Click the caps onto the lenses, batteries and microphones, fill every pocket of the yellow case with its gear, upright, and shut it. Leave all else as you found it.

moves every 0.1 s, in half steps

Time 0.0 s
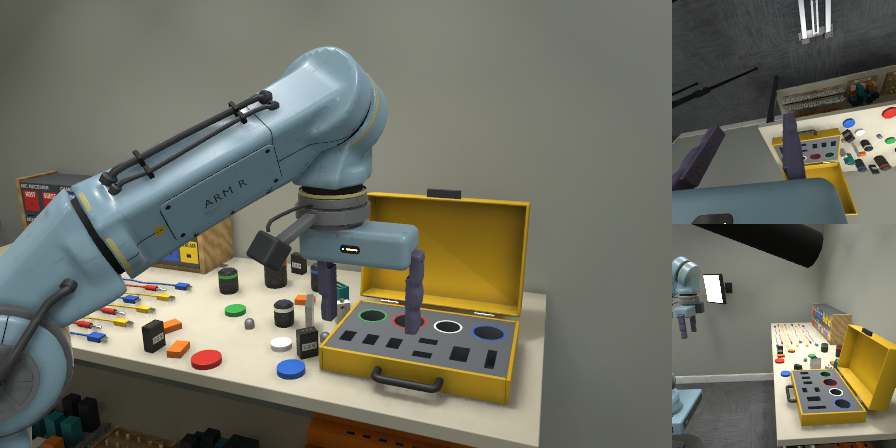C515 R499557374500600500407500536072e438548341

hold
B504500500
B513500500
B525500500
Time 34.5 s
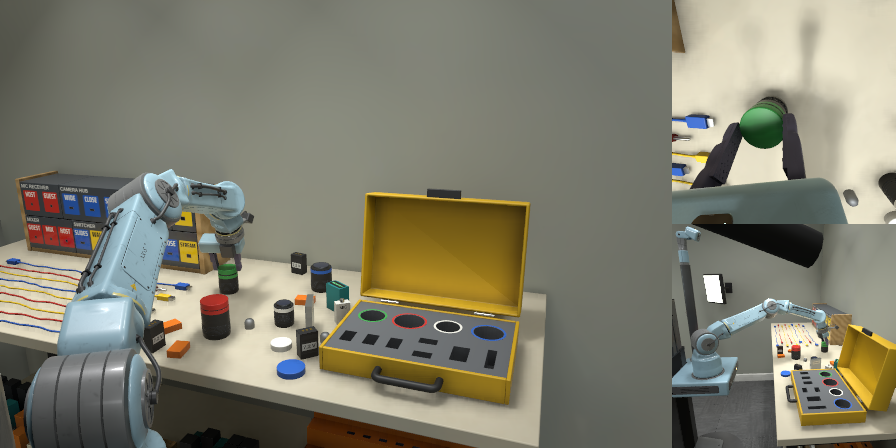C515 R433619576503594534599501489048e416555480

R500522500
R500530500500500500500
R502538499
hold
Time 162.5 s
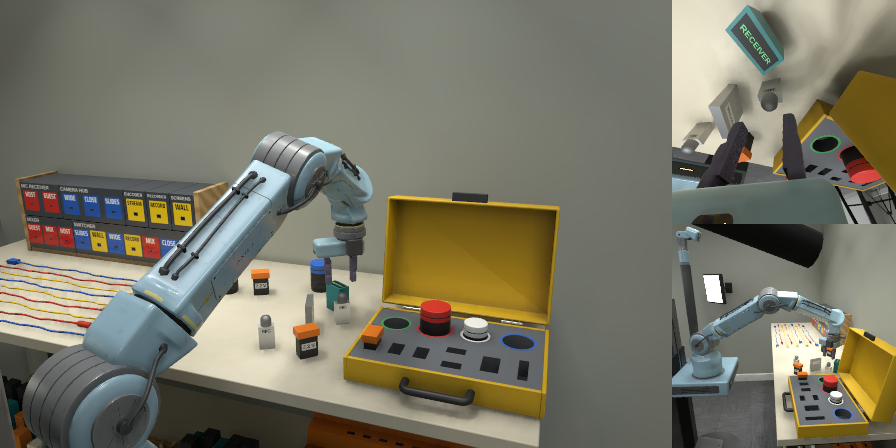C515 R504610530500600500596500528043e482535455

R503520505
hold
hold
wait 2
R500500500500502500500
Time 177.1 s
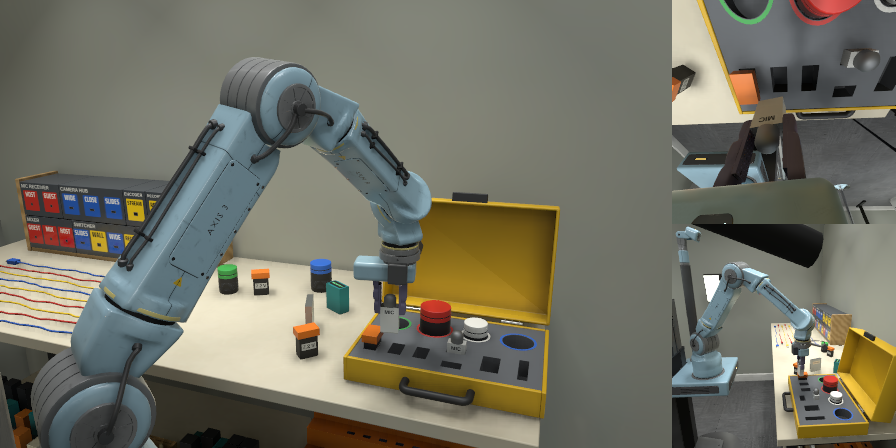C515 R528602472500600501598500479031e481508421

R611502446500518500500e552528484
R601510451500518500500e551532487
R586522458499516498500e549534491
R557532471499512498500
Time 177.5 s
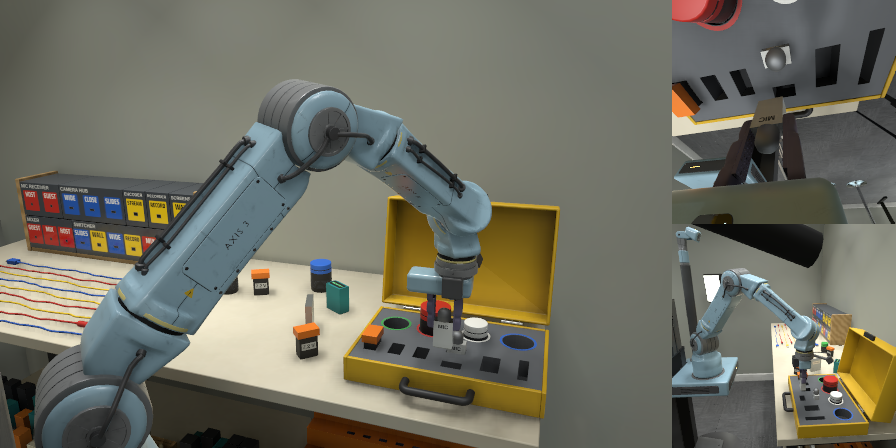C515 R549606462500600501594500467031e492515418

R527536487
R508524498500502500500
R502508499
hold
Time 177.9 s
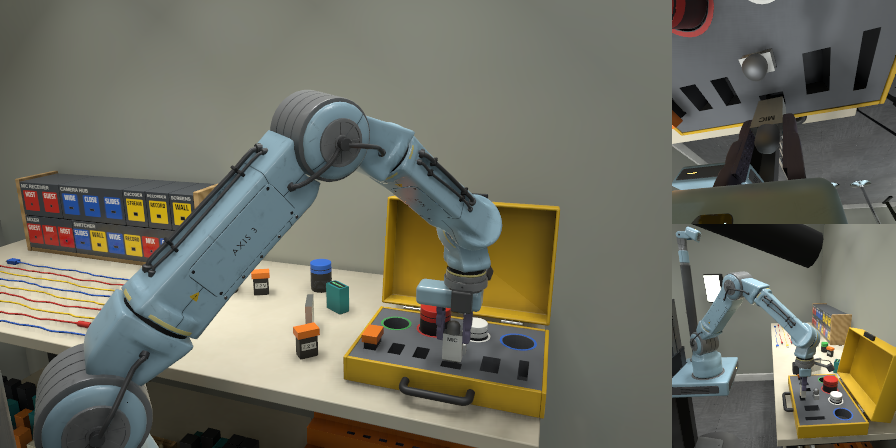C515 R551610461500600501594501465031e495518419

hold
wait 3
R500502500
R500506500
R500510500
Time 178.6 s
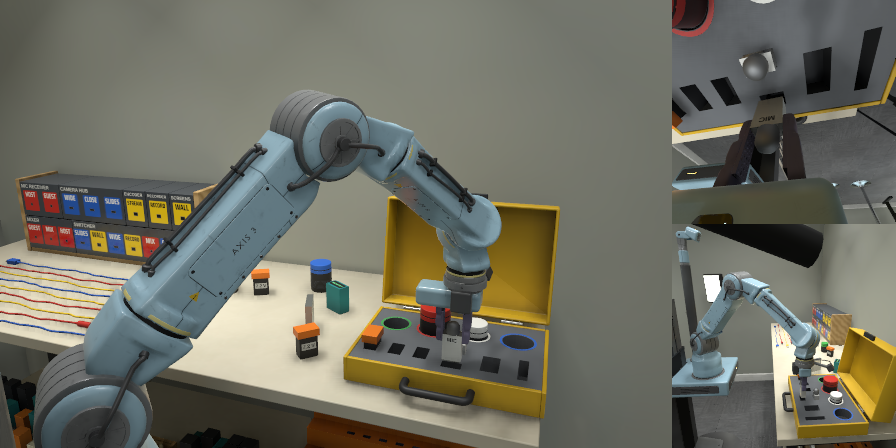C515 R551610461500600501594501465031e495518419

R498510501
R498510501
R500510500
R500510500
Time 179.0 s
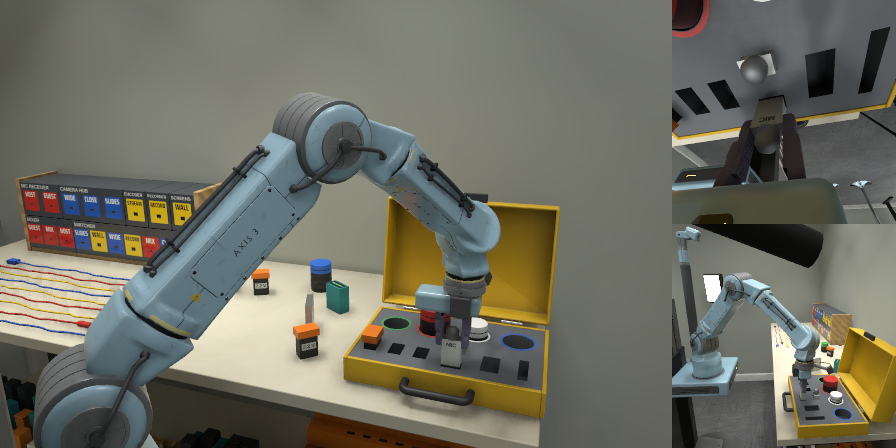C515 R551613461500600501594501465031e496519419

R500510500
R500510500
R500510500
R500510500
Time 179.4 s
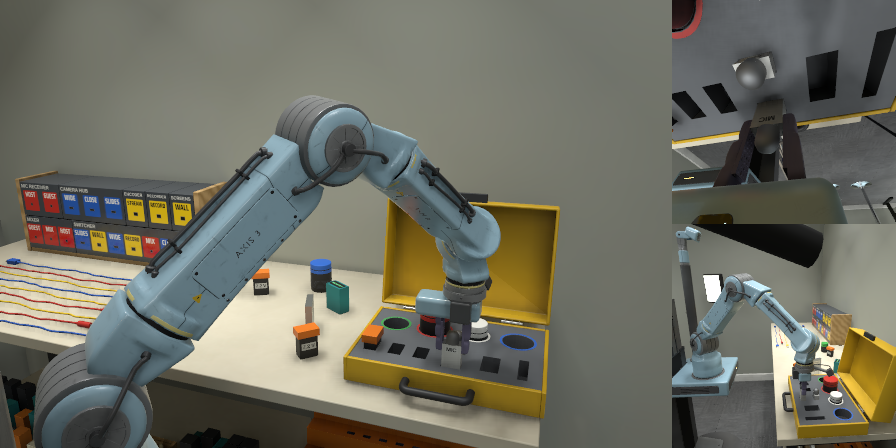C515 R551615461500600501594501465031e497520420

R500510500
R500510500
R500510500
R500512500
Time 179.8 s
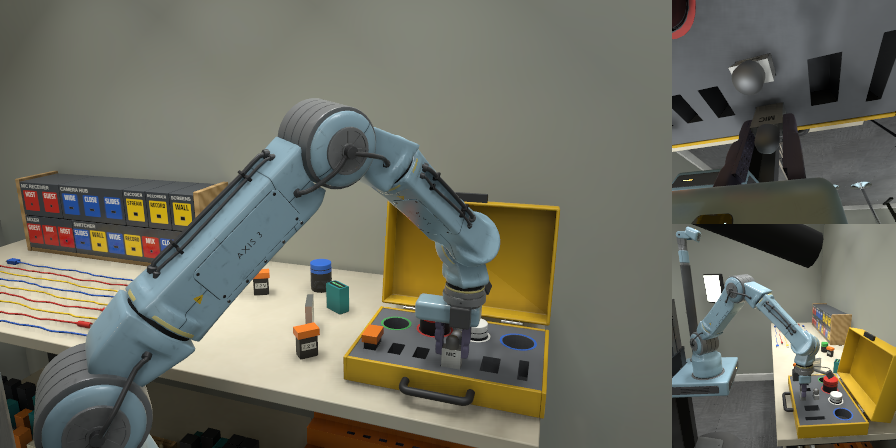C515 R551617461500600501594501465031e497521420

R500512500
R498510501
R500508500
R500508500
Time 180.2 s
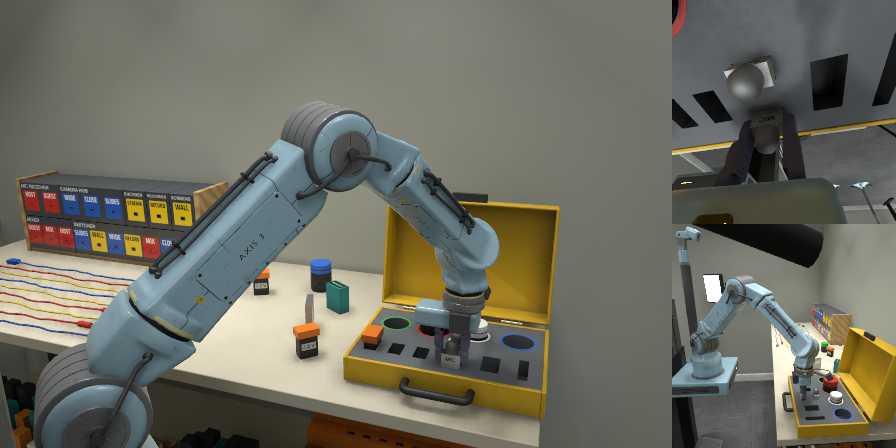C515 R551619461500600501594501465031e498522421

R500510500
R500508500
hold
hold
R500502500499500498510
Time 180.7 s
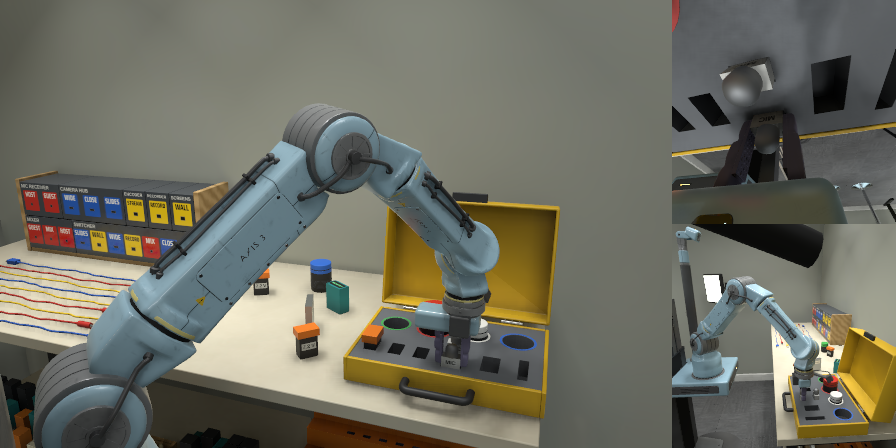C515 R551621461500600501594501465031e499522421

R500502500499500498509
hold
hold
R502500499
